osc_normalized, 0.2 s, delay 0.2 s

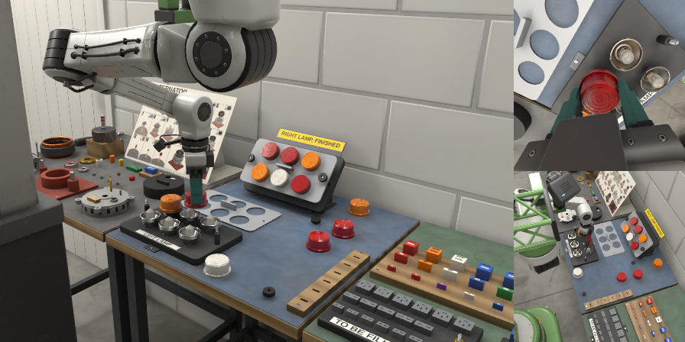R 581 344 104, 0 0 -100, -67 -74 0, 53. Base. Camera -261 -526 613, 73 59 -35, 63 -78 2

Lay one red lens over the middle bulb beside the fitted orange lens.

[-0.002, 0.004, 0.000, 0.000, 0.000, 0.000, -0.03, 0.000, 0.000, 0.000]
